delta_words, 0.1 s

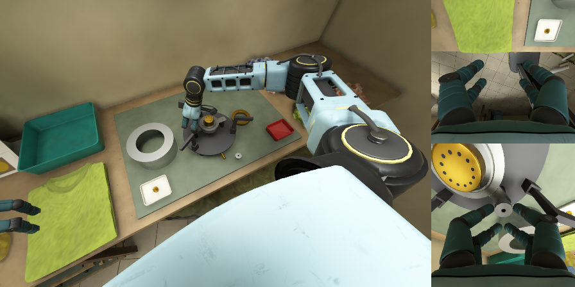R -106 533 411, -21 98 -3, -14 -6 -99, 30, tips 18 -22 130, 19 24 131, -19 9 127, -19 -9 127. L -407 352 12, 2 100 1, 89 -3 46, 62, tips 19 39 131, 19 -39 131, -19 -39 131, -19 39 131. Base. Head -34 59. Camera 665, 0 86 51, 100 0 0

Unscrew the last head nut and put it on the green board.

R right 4 down 1 away 10 tipaway 1 cw 38 tipright 2 open 2t500499500i500501500m500507502r500492502 L right 0 open 1t500500500i500500500m500500500r500500500 B500500500
